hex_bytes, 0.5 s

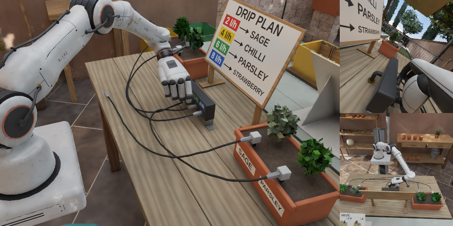R 58 643 932, 18 95 -25, 29 -29 -91, 0, tips 22 52 154, 26 80 156, 9 64 89, -14 61 80, -31 59 73. Base. Camera 683, 0 59 81, 100 0 0

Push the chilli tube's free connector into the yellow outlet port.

80A7FB80A8C27E1821FFB7EE80F7F48008008008007FF7F37FC8127F4800800800800800800
